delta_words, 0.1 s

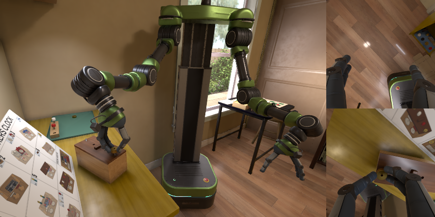R -159 316 456, 0 100 0, -97 0 25, 16, tips 0 -17 145, 12 16 146, -12 18 147. L 548 492 554, -5 97 -22, -97 0 24, 126, tips 0 75 145, 12 -74 147, -12 -74 147. Base. Camera 1258, 1 34 94, 100 -3 0

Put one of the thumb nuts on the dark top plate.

R down 5 near 2 tipaway 0 close 15t500510497i500492497m500492497 L right 0 tipaway 0 B500500500
